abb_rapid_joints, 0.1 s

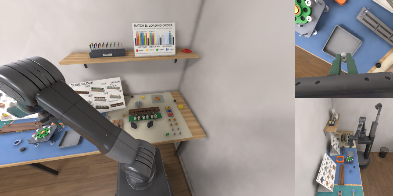R joints -65 46 70 0 64 26, 365 494 157, 0 -1 -100, 63 -78 0, 13. Torso joints 495. Base. Head -9 41. Camera -86 -10 723, 74 -11 -66, -15 -99 0
MoveAbsJ [-64.7,46.3,70.2,0.0,63.7,25.9], vmax, fine, tool0;
g_MoveTo 13.2;
Set_torso [495.3];
Set_base [0.0,0.0,0.0];
Set_head [-8.5,41.4];

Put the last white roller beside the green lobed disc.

MoveAbsJ [-67.1,50.7,62.3,0.0,67.0,26.4], vmax, fine, tool0;
g_MoveTo 0.0;
